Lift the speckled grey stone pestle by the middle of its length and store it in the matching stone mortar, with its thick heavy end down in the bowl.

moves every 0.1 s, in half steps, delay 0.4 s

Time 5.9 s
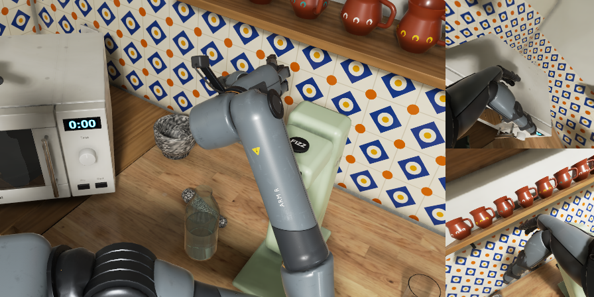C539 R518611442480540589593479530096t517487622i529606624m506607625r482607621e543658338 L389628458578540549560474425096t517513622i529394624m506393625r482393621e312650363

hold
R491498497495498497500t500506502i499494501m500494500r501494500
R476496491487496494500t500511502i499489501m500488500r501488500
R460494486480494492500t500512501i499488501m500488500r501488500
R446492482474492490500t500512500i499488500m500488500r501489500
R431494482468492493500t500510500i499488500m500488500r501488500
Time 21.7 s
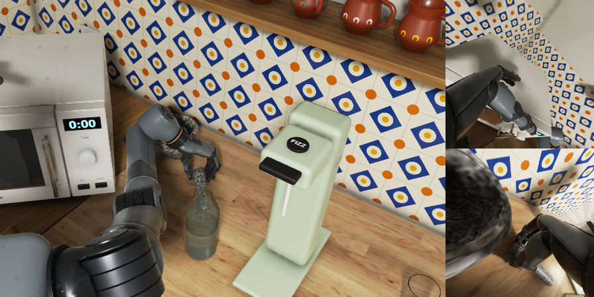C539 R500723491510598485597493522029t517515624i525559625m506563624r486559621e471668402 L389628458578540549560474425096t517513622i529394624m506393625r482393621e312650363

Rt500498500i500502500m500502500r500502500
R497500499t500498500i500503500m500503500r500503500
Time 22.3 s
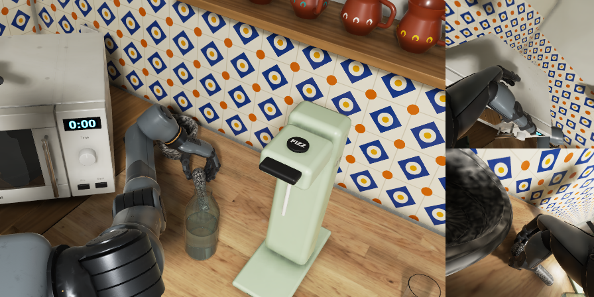C539 R499723491510598486597493522033t517513624i525561625m506566624r486562621e471668402 L389628458578540549560474425096t517513622i529394624m506393625r482393621e312650363

R503494470527502504500t500502500r500505500
R504496467531502505500t500504500e526562433
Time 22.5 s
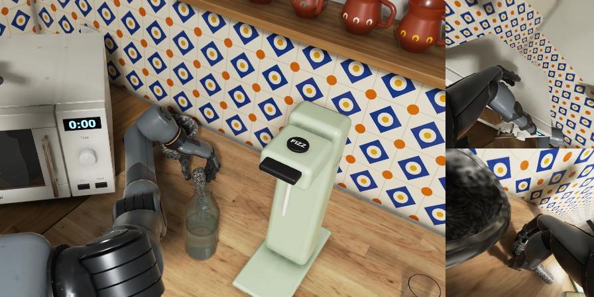C539 R499723490510599488597493522041t517510624i525566625m506571624r486567621e471670401 L389629458578540549560474425096t517513622i529394624m506393625r482393621e312650363

R503496465533502506500t500504500e538556429
R504498467532502507500e539546431
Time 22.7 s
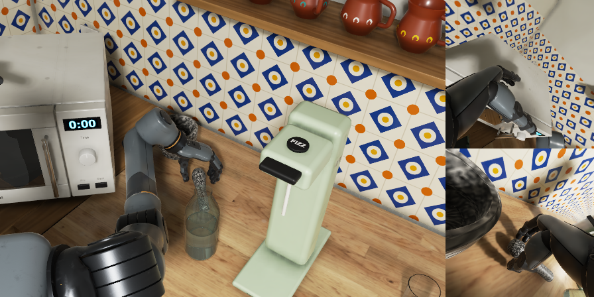C539 R499722487508600495598493521056t517507624i526578625m506580624r485579621e473676396 L389629458578540549560474425096t517513622i529394624m506393625r482393621e312650362

R503498470529502505500e536536436
R503500470527502504500e526530437
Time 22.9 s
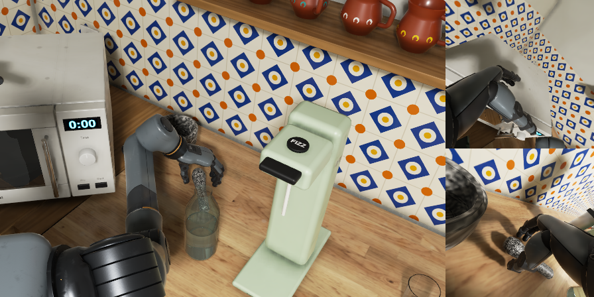C539 R499722484507600505598493519057t517508624i527581625m506582624r484581621e474683390 L389628458578540549560474425096t517513622i529394624m506393625r482393621e312650363

R501502472522502503500
R501502477518502503500
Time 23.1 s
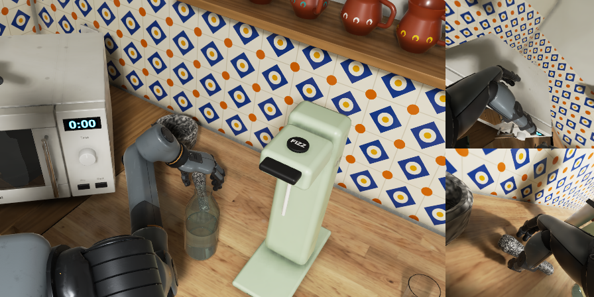C539 R500721481504598518598492518055t517510624i527581625m506582624r484582621e478690381 L389628458578540549560474425096t517513622i529394624m506393625r482393621e312650363

R501500485509500503500
hold
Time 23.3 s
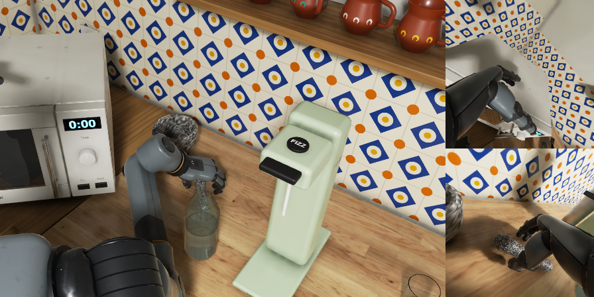C539 R500721479503597526598493516054t517511624i527581625m506582624r484582621e482694374 L389628458578540549560474424096t517513622i529394624m506393625r482393621e312650363

R500500500500500500500
hold
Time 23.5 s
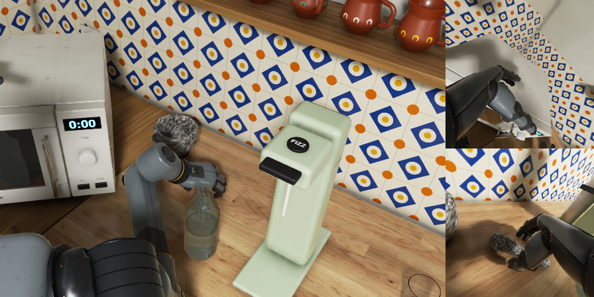C539 R500721476502593536599493515054t517511624i527581625m506582624r484582621e484696368 L389628458578540549560474425096t517513622i529394624m506393625r482393621e312650363

hold
R499502498
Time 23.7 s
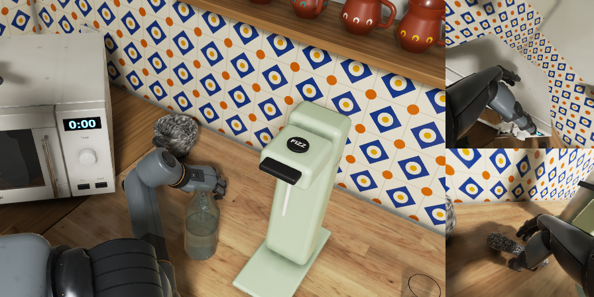C539 R500721474501592538599493515054t517511624i527581625m506582624r484582621e484698365 L389628458578540549560474425096t517513622i529394624m506393625r482393621e312650363

R499504498500498500500
R499506498
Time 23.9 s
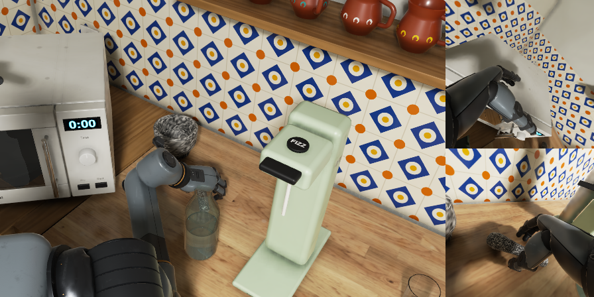C539 R500721474501592538599493515054t517511624i527581625m506582624r484582621e484698365 L389628458578540549560474425096t517513622i529394624m506393625r482393621e312650362

R499506498500498500500
R499508498
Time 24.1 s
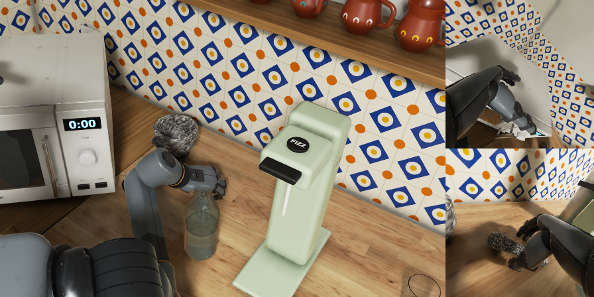C539 R500721474501593538599493515054t517511624i527581625m506582624r484582621e484698365 L389629458578540549560474425096t517513622i529394624m506393625r482393621e312650362

R499508498
R499508498
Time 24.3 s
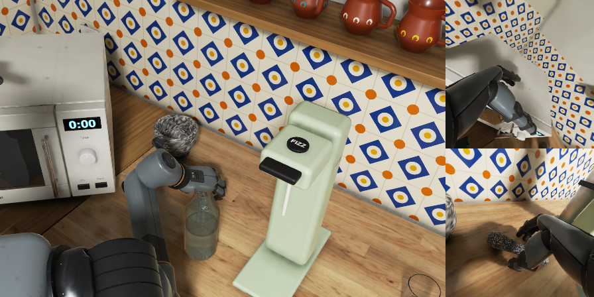C539 R500722474500592538599493515054t517511624i527581625m506582624r484582621e484698365 L389628458578540549560474425096t517513622i529394624m506393625r482393621e312650362

R500500500
hold
